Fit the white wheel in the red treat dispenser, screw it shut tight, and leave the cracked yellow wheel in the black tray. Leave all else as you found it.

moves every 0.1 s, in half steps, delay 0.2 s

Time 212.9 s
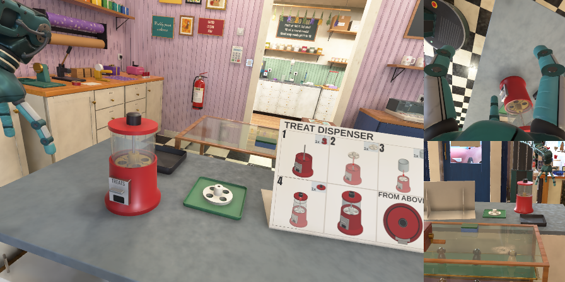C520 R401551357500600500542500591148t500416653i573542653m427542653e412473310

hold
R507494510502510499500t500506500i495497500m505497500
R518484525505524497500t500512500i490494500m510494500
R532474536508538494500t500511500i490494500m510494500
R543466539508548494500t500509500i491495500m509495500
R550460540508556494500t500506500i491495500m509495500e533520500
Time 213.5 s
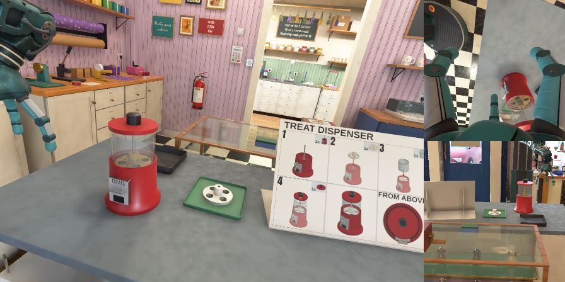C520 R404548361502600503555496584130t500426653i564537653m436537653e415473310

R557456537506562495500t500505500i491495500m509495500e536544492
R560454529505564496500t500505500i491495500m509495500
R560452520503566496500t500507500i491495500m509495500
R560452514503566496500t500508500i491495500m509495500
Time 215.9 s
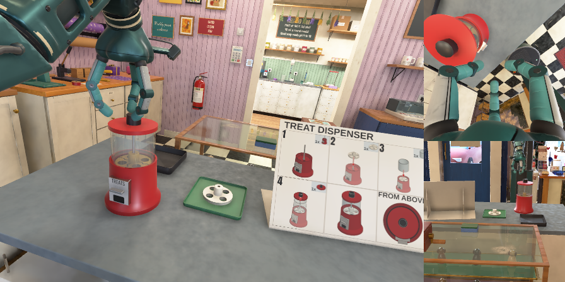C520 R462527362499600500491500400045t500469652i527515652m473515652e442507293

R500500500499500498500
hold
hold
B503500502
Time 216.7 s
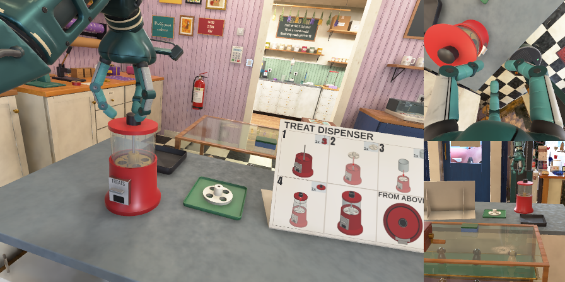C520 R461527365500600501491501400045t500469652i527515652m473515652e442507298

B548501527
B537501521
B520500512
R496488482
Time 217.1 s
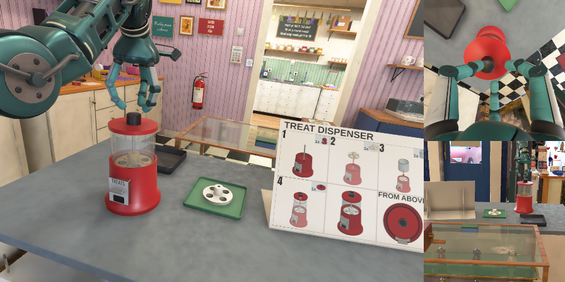C520 R458529388500600499498499400045t500469652i527515652m473515652e443507314

hold
hold
hold
R502508510
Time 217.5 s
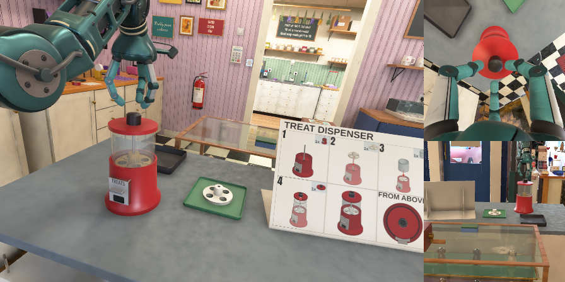C520 R456527388500600500499500400046t500469652i527515652m473515652e443507319

hold
hold
hold
hold
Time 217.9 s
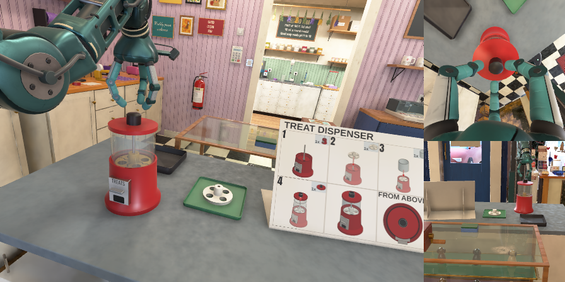C520 R457528390500600500499500400046t500469652i527515652m473515652e443507319

hold
R496516497
R492528493
R493536490
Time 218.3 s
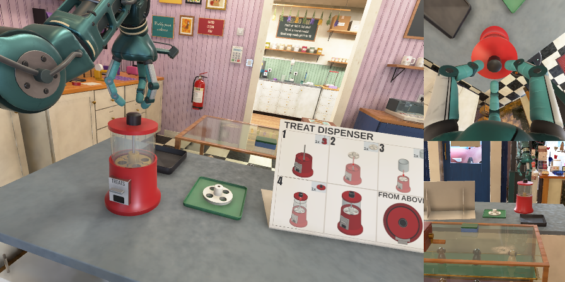C520 R456527389500600500499500400046t500469652i527515652m473515652e443507319

R497536493t500502500i499499500m502499500
R498532496t500504500i494496500m504498500
R500522500t500504500i495497500
R501512502t500504500m504498500
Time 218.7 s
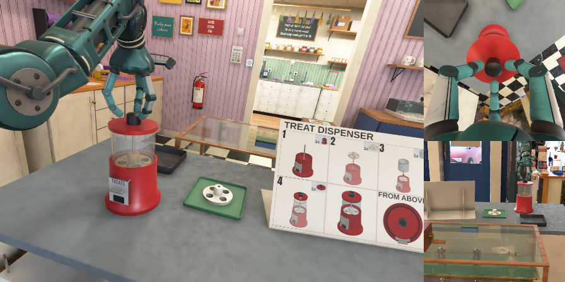C520 R455535388500600500499500400042t500470652i525515652m475515652e441513316

Rt500499500i497498500m504498500
R500502500500502500500m504498500
Rt500506498i494497498m506497498
Rt500517494i483490491m517490491
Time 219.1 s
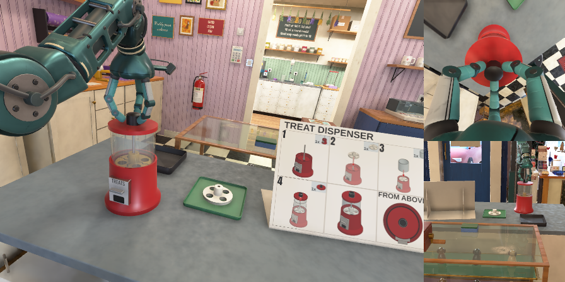C520 R456537388500600500499500400035t500471652i521512652m479512652e441513315

Rt500526488i471483481m528484481
R500498500500492500500t500521491i476486486m522487486
R499498498500476500500t500518492i478487487m521488488
R499498498500452500500t500519491i477487486m522488487
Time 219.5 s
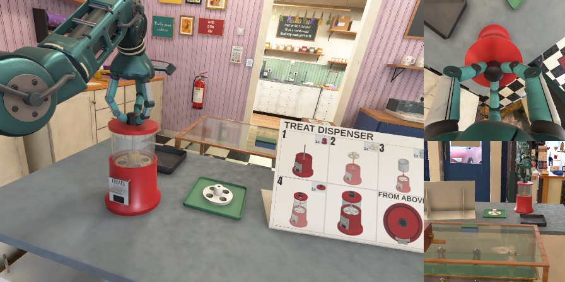C520 R455537388500600500499500400028t500475651i519511651m482511651e441513315

R499498498500424500500t500522490i474485484m524486485
R499498498500402500500t500524488i472484481m527485482
R499498498498394501500t500525487i471483480m528484481
R497498499498394501500m527485481
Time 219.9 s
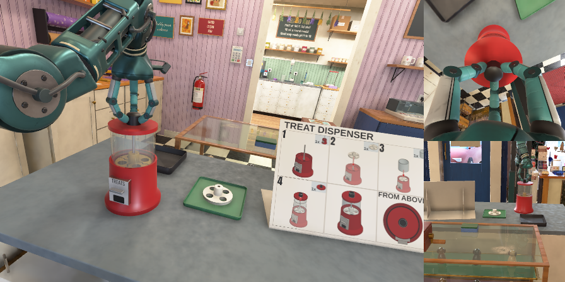C520 R456537388501600500546500411028t500475651i519511651m482510651e446510316

R497498499499394503500
R497496499501402502500t500515494i481489490m518490491
R496496497501418502500t500502499i496498499m503498499
R495496498500450500500t500499500i501500500m499500500
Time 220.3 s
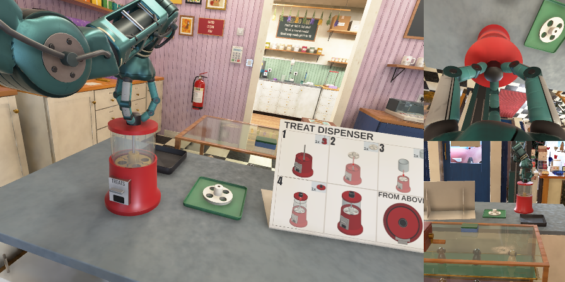C520 R456537388500600500593500465028t500476651i519511651m482510651e451498322

R495498498498494501500t500499500
R495498498499538498500t500498500i501500500m499501500
R497500499499576498500t500497500i501500499m499501499
R499502498500598500500t500495500i504502499m494503500
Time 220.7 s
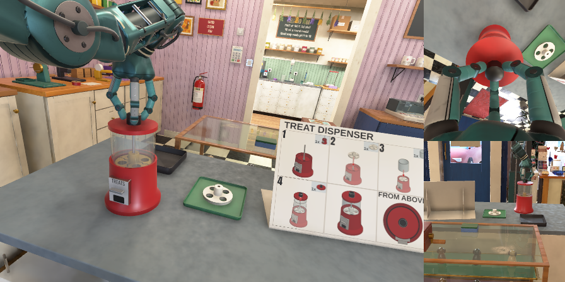C520 R456537388500600500597500475034t500474652i523513652m480512651e451496323

R501500497500604500500i505503500m493504501
R499500498500604500500t500503501i502501501m501499502
R498500501500604500500t500503501i502501501m502499501
R498500501502598499500t500503500m504498500
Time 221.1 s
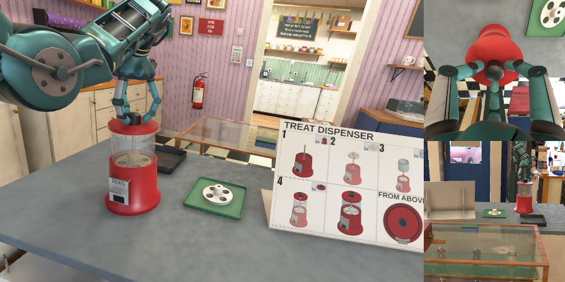C520 R455537388500600500565500424044t500469652i526515652m475515652e448506319

R498498501502578499500t500505500m503498500
R500500500500554500500t500506498i492495497m508495497
R502500499499530498500t500515494i479488491m519489490
R504500498499508498500t500524487i469482482m528484480
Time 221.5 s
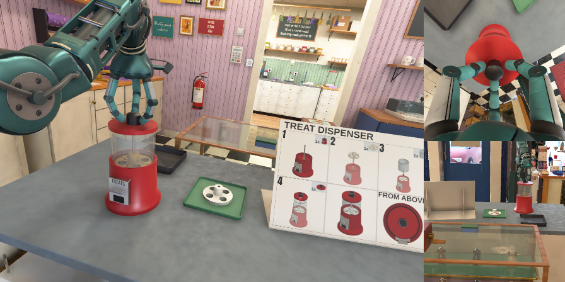C520 R455537388499600500505500400036t500474653i526515652m480512652e442513315

R504500498499482498500t500521489i476486486m524486484
R504498498500454500500m523487486
R505498497500422500500t500521489i475485485m524486484
R504498498500402500500t500522489i473484484
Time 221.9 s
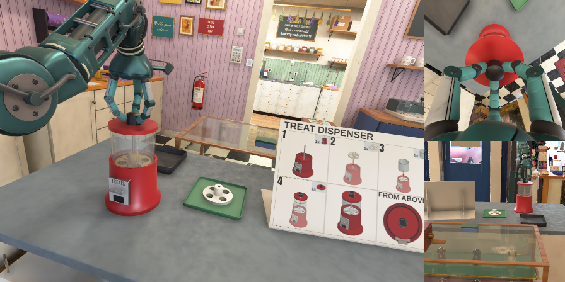C520 R455537388500600500514500401029t500476651i522512651m483510650e442513316

R504498498500394500500t500523489m525485484
R504498500501392502500i473484483m525485483
R503498501501390502500
R501498502501398502500t500514494i483490491m516491491
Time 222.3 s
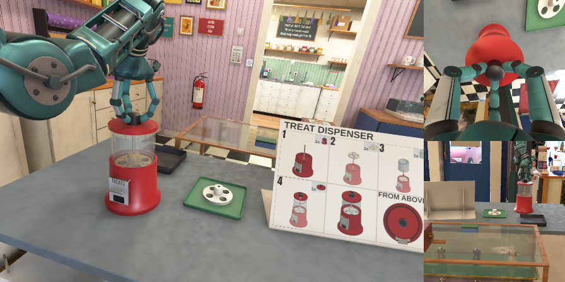C520 R455537388501600500574499433028t500476651i522512650m484510650e448506319

R501496502499416503500t500502499i497498499m503498499
R499496503499440503500t500499500i501500500m499500500
R496498502501468502500t500499500i501501500m499501500
Rt500499500i501501500m499501500
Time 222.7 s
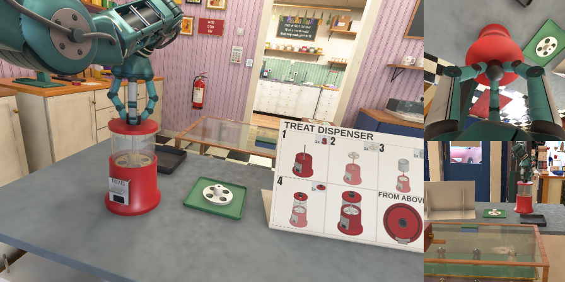C520 R456537388500600500599500485031t500475651i523513651m482510651e451493325

R497500499500498500500t500498500i501501500m499500499
Rt500497500i502501500m498501499
Ri502501500
R500500500500504500500
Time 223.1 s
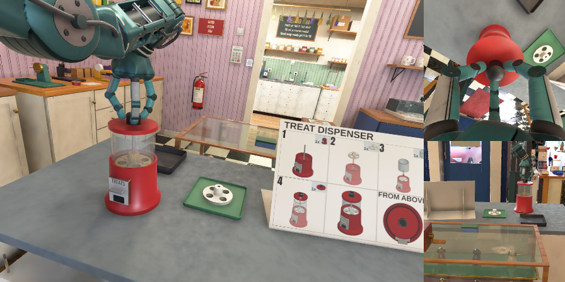C520 R455537388500600500600500490036t500473651i525514651m480512650e451492325

R500500500500518500500t500499500m497502501
R500500500500538500500t500498501i501500501m495503502
R503500501500568500500t500497501m495503502
R502500499500590500500i501501501m496502501
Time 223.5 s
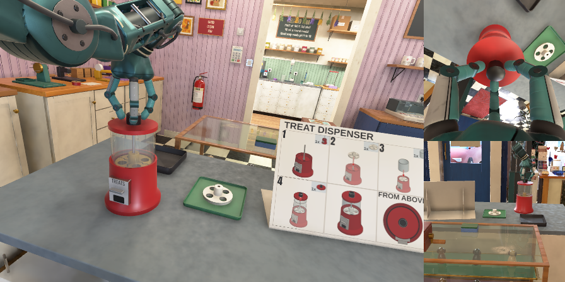C520 R455537388500600500597500478041t500471652i526515651m477513651e451495324

R499500498500602500500
R497500499500604500500t500502500i498499500m502499500
R499502503500604500500t500505500i496498500m503498500
R500504504500600500500
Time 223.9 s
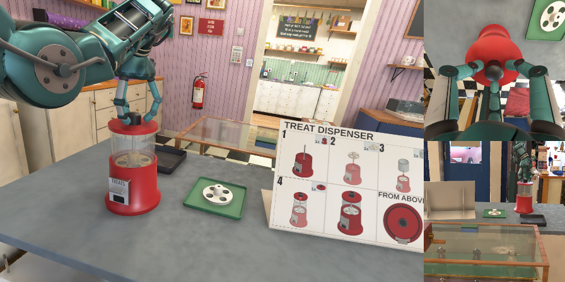C520 R456537388500600500569500428046t500469652i527516652m473515652e449505319

R499504503500584500500t500505500i496498500m503498500
R499502503500562500500t500504500i496498500m503498500
R498500501501538497500m503498500
Rt500506498i493496497m507496498
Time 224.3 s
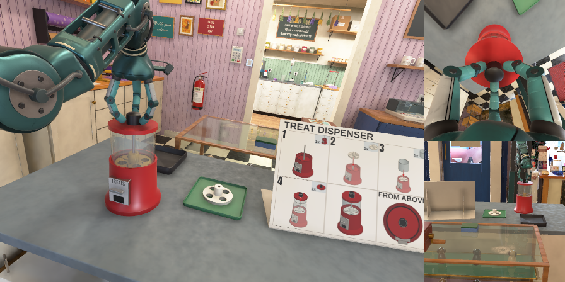C520 R456537389499600500507500400035t500475652i523513652m477513652e442512316

R499500498500488500500t500511495i486492493m513492494
R500500500498462501500t500512495i485491493m514492494
R502500499500432500500t500510496i487492494m511494495
R501500497500408500500
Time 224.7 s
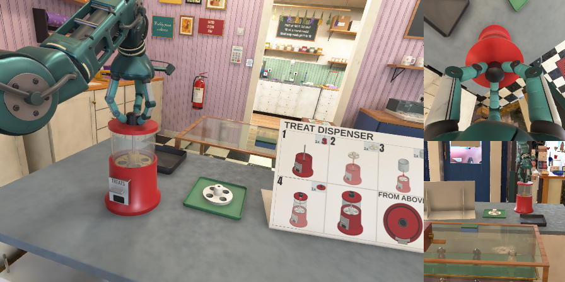C520 R455538389500600500511500401030t500477652i521512652m480512651e442512316

R502500499500396500500m511493494
R502500499500394500500t500511495i485491493m513492493
R502498499500394500500t500513495i484490492m515491493
R500498500499398503500t500510496i487492494m512493495
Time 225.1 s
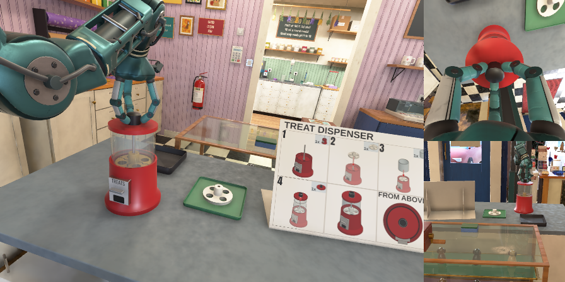C520 R455538389501600500564499423030t500477652i521512652m480512651e447508318

R500498500499414503500t500503499i496497499m504498499
R500498500501436502500t500499500i501500500m499500500
R500500500500480500500t500498500i501501500m499501500
R500500500500524500500t500498500i502501500m499501500
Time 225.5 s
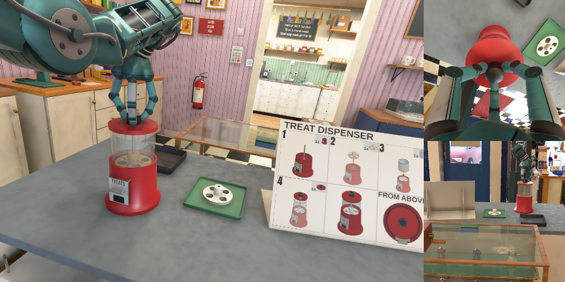C520 R456538388500600500598500479031t500476652i521512652m480512652e451496323

R500500500500566500500t500498500i502501500m498501500
R500500500500592500500t500494500i505503500m495503500
R499500498500602500500m495503500
R497500499500604500500t500503500i498499500m502499500
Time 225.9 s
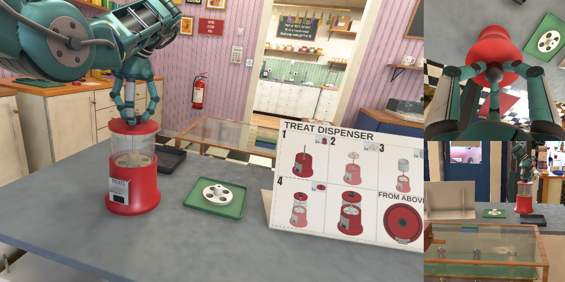C520 R456537389500600500590500457037t500473652i523514652m477513652e451498322

R498500501500604500500t500504500m503498500
R498500501500602500500
R498500501500584500500t500503500i496498500m503498500
R500500500500562500500t500503499i496498499m504498499
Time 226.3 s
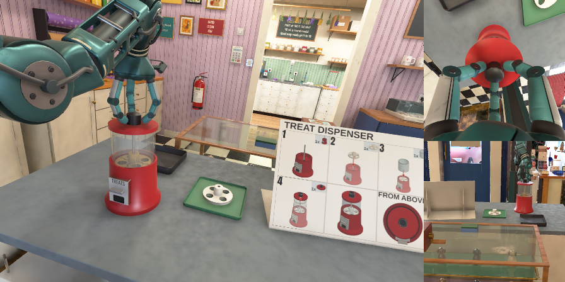C520 R456537389500600500538500408037t500474652i523513652m477513652e446509317

R500500500500536500500t500513495i484491493m515491493
Rt500521490i474485484m525485485
R499500498499488498500t500515493i480489489m519489489
R499500498499462498500t500514494i482490490m518490491
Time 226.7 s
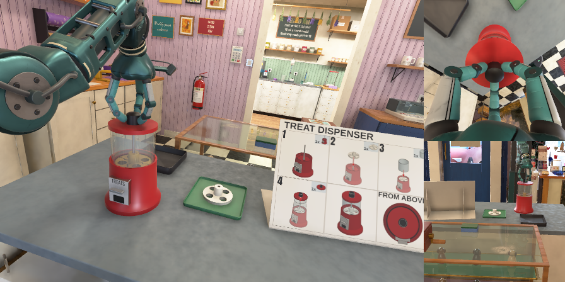C520 R456538389499600500500500400029t500477651i520512651m480511651e442513316

R499498498500432500500t500513494i483490491m517490491
R499498498500410500500
R500500500500398500500t500514494i482490490
R500500500500394500500t500516493i480488489m519489490
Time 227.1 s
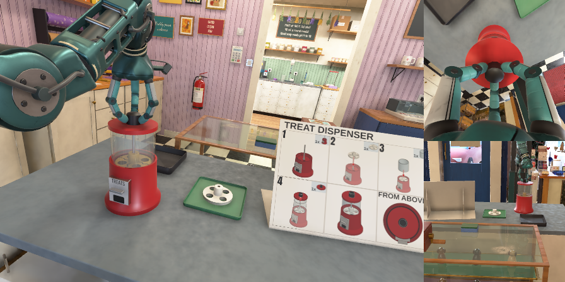C520 R456538389501600500541499409029t500477651i520512651m480511651e445510317

R500500500501394502500i479488488m521488489
R500500500499398503500t500512495i484491492m516491492
R500498500498414501500t500504499i494497498m506497498
R500498500500434500500t500499500i501500500m499500500
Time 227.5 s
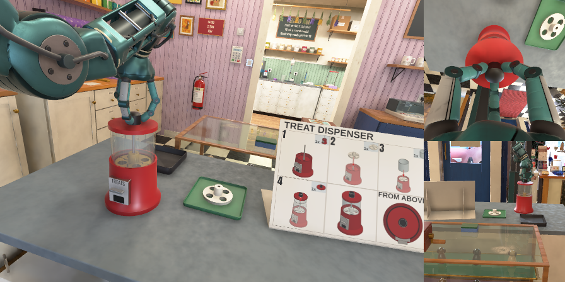C520 R456538389500600500588500452029t500477651i520511651m480511651e449503320

R499500498500462500500t500499500i501501500m499501500
Rt500498500i501501500m499501500
R500500500t500498500i501501500m498501500
Rt500495500i504502500m496502500
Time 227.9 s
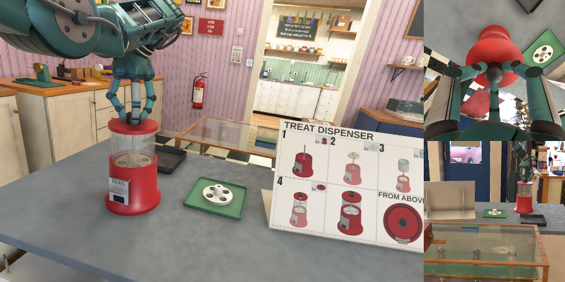C520 R455537388500600500600500490033t500475652i522513652m479512651e451491325

Rt500495500i505503500m495503500
Rt500495501m496503501
Rm497502501
R500500500500510500500
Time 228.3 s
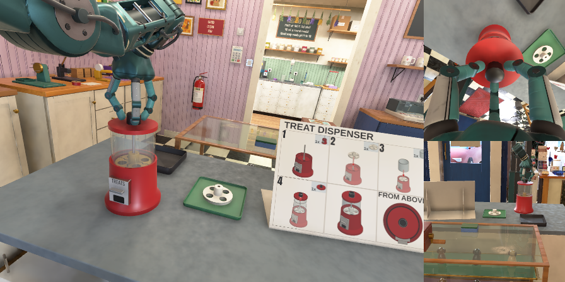C520 R455537388500600499599500490044t500470652i527515652m474515652e451490326

R500500500500528500500t500499500
R500500500502554499500
R500500500500580500500
R499502498500596500500
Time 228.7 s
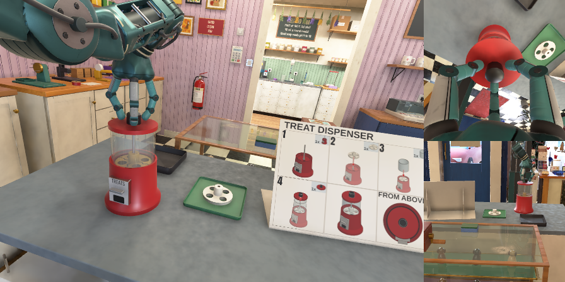C520 R455537389500600499597500477047t500468652i528516652m473516652e451493325

R499500498500602500500
R497500499500604500500t500505500i496498500m504498500
R498500501502604499500
R498500501502594499500t500505500m504498500
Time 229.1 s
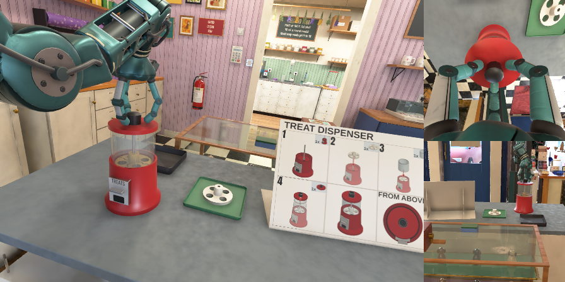C520 R456537388500600499555499416046t500469652i527516652m473515652e447508318

R498500501500574500500t500505500i496498500m504498500
R500500500500548500500m504498500
R500500500500526500500i496498500
R502500499499502498500t500504498i494497498m506497498
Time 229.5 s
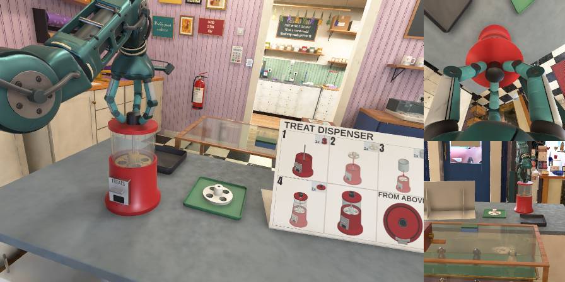C520 R455537389500600500507500400035t500475652i523513652m478513652e443512316

R500500500499476498500t500509496i489493495m511493495
R500500500500446500500t500511495i487493493m514492493
R502500499500418500500t500510496i488493494m512493494
R502500499500402500500
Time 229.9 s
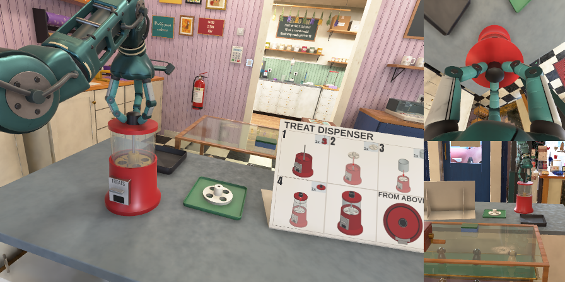C520 R455537389500600500511500401031t500477652i521512652m480512652e442512316

R502500499500396500500t500512495i486492493m515491492
R502498499499394503500t500514494i484490492m517490491
R502498499499394503500i483490491
R500498500501404502500t500507497i491495496m509495496
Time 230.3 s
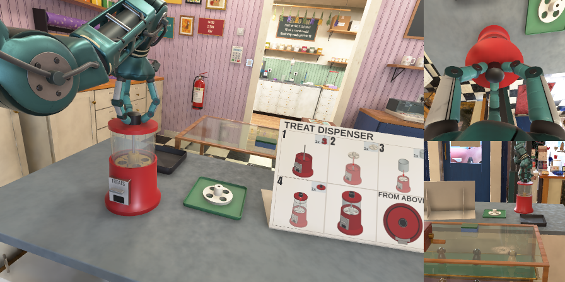C520 R455538389501600500578499437030t500477652i521512651m480511652e449504320

R500498500500422500500t500499500i501500500m500500501
R500498500500458500500m499500500
R500500500500504500500t500498500i502501500m499501500
R500500500500546500500t500498500m499501499
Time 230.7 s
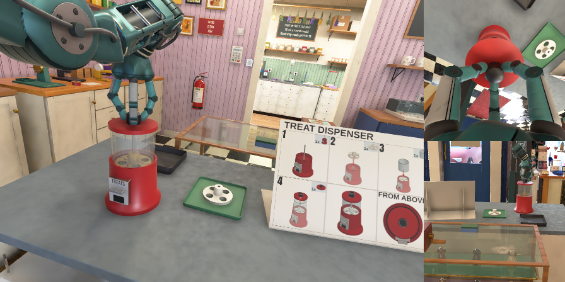C520 R456537389500600500599500484033t500476652i522513652m479512652e451494324

R500500500500580500500t500497500i502501500m498501500
R500500500500598500500t500495500i504502500m494503500
R499500498500604500500t500495500i504502500
R497500499500604500500t500504501i497498501m503498501
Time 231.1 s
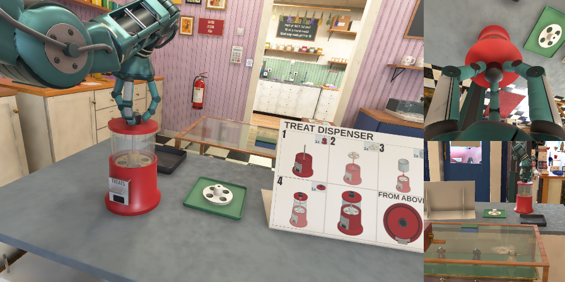C520 R456537389500600500586500449037t500473652i524514652m477513652e450499322

R497500499500604500500t500504501i497498501m504498501
R498500501500592500500m504498500
R498500501500574500500t500502499m502499499
R500500500500550500500t500507498i493496497m508495497
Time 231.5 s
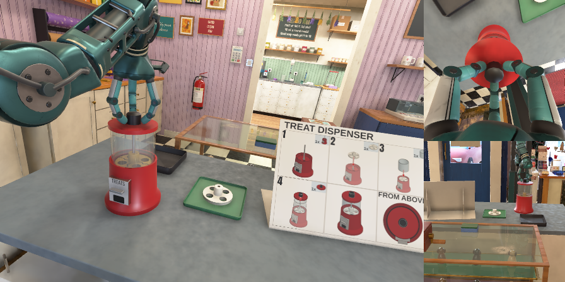C520 R456537388500600500530500405036t500474653i523513653m477513653e445510317

R500500500502526499500t500503500i498499500m502499500
R500500500500500500500t500504499i494496498m506497498
R500500500500476500500t500510495i486492493m514492493
R500500500499446498500t500514493i481489490m518489490
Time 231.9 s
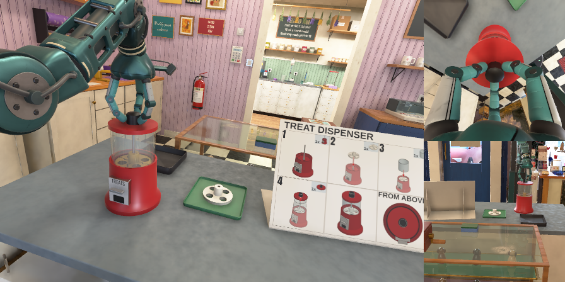C520 R456537389500600500500500400032t500476653i522513652m479512652e442513316

R502500499499418498500t500511495i484491492m515492492
R502500499500402500500m514492493
R502500499501396502500t500512495i484491492m516491492
R502498499501394502500i483490492
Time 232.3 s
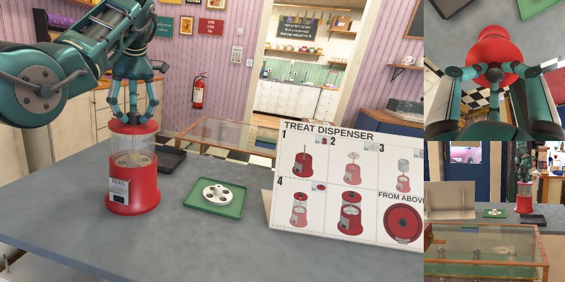C520 R455537389501600500549499413029t500477651i521512652m480511651e446509317

R502500499498394501500
R501500502498406501500t500506497i491495496m508495496
R500498500499422503500t500501500i501500500m501500500
R500498500501448502500t500499500m499500500
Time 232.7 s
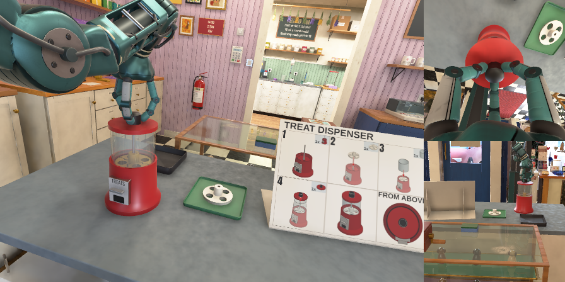C520 R456537389501600500594499467030t500477651i520512652m480512651e451497323

R500500500500476500500t500498500i501501500m499501500
R500500500500494500500t500498500i502501500m499501500
Rt500498500m498501500
Rt500495500i505503500m494503500
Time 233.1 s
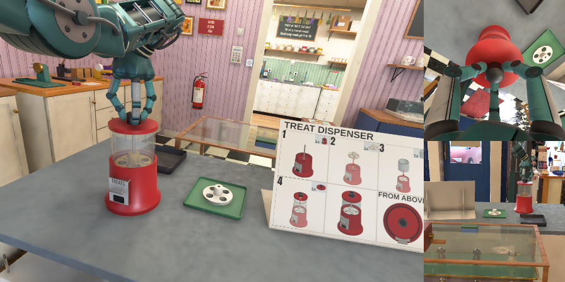C520 R456537389500600500599500490034t500475652i522513652m478513652e451491325

Rt500494500
hold
R500500500500506500500
R500500500500524500500t500499501
